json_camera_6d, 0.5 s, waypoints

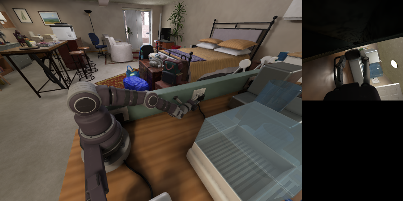R 271 -11 575, 76 -40 51, 0 -79 -61, 39. Camera 401, 0 -80 -60
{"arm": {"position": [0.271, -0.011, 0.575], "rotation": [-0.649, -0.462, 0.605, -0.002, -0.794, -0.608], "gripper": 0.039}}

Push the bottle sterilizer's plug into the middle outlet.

{"arm": {"position": [0.267, -0.018, 0.585], "rotation": [-0.653, -0.455, 0.605, -0.003, -0.798, -0.603], "gripper": 0.001}}
